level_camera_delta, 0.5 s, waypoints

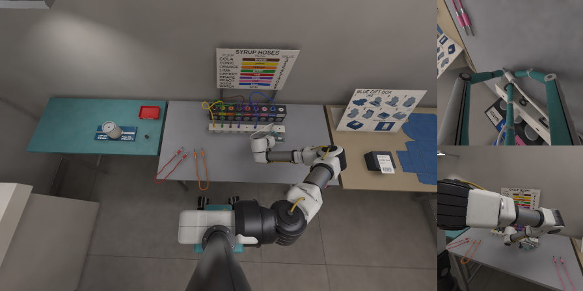R 401 1144 507, 64 65 41, -76 45 47, 33, tips 0 -24 199, 18 9 199, -20 12 199. Base. Head 0 68. Camera 1169, 0 93 37, 100 0 0

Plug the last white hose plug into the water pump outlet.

R498505503500500500483t500509500i492496501m508495501 B500500500
